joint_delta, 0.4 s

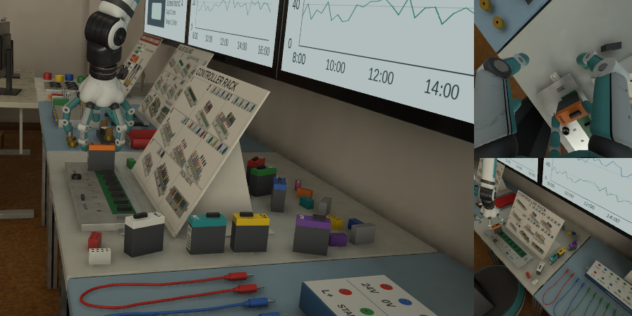R joints -23 78 129 -28 -39 136, 250 163 870, 0 32 -95, 2 -95 -32, 123, tips 0 -72 147, 68 -22 147, 35 60 147, -35 58 146, -68 -22 147. Torso joints 983. Base. Camera 124 -1185 1160, 32 92 -24, 95 -31 9

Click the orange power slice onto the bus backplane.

R497499500500499506480t500500500i500500500m493486500r499494501l500500500 B500500500
